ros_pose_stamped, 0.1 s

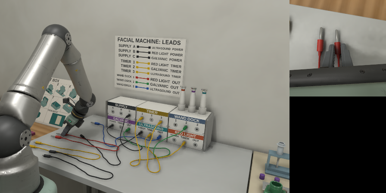R 469 295 17, -21 52 -83, 93 37 0, 12. Base. Camera -280 -630 509, 82 51 -25, 53 -84 4
pose: {position: {x: 0.4695, y: 0.2951, z: 0.0170}, orientation: {x: -0.536, y: -0.793, z: -0.164, w: 0.241}}
gripper: {position: 0.0122}
base: {forward: 0.0000, left: 0.0000, turn_left: 0.000}

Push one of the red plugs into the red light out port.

pose: {position: {x: 0.4695, y: 0.2951, z: 0.0200}, orientation: {x: -0.535, y: -0.793, z: -0.164, w: 0.240}}
gripper: {position: 0.0002}
